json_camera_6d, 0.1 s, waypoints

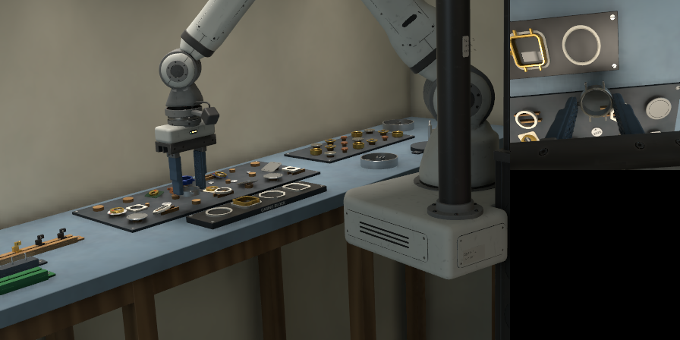R -125 29 1623, 6 97 23, -73 20 -66, 45. Camera 454, -6 -97 -23
{"arm": {"position": [-0.125, 0.029, 1.623], "rotation": [0.686, 0.133, -0.715, -0.725, 0.201, -0.659], "gripper": 0.045}}

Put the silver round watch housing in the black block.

{"arm": {"position": [-0.070, 0.048, 1.589], "rotation": [0.686, 0.137, -0.715, -0.726, 0.205, -0.657], "gripper": 0.042}}
